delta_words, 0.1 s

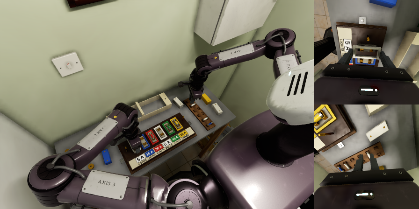R 221 793 586, 0 100 0, -14 0 99, 20. L -104 802 311, 0 100 0, -51 0 86, 81. Base. Camera 1734, 1 82 57, 100 -2 0

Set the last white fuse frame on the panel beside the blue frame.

R right 10 down 5 away 6 ccw 9 L down 2 near 1 tipaway 0 close 5 B500500500
